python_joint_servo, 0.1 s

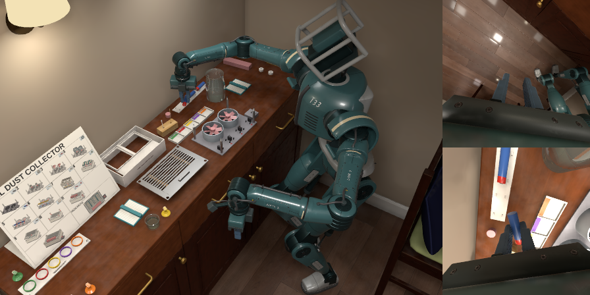R joints 78 58 -73 74 -98 94 -56, 523 -426 76, 0 0 -100, -94 34 0, 17. L joints 86 62 -81 93 88 -95 5, 481 355 107, 0 0 -100, -45 -89 0, 29. Torso joints 375. Base. Camera 705 1220 1359, -14 -70 -70, -97 23 -4
right.servo_j([1.360, 1.014, -1.276, 1.290, -1.709, 1.646, -0.970])
right.gripper.move(0.017)
left.servo_j([1.502, 1.076, -1.414, 1.623, 1.545, -1.665, 0.079])
left.gripper.move(0.029)
torso.move(0.375)
base.move(0.000, 0.000, 0.000)

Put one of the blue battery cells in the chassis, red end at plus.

right.servo_j([1.366, 1.032, -1.272, 1.462, -1.686, 1.679, -1.216])
right.gripper.move(0.000)
